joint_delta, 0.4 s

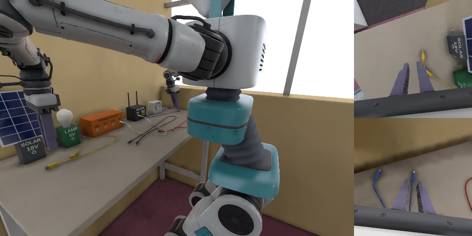R joints 95 50 -118 62 -90 81 127, 514 -517 49, -13 -28 -95, -91 42 0, 21. L joints 111 56 -122 91 -79 75 110, 491 365 104, 0 0 -100, 99 -16 0, 21. Torso joints 299. Base. Camera -94 585 352, 46 -84 -30, -87 -48 2

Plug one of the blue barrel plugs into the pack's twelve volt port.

R467508499479497467482500 B500500500
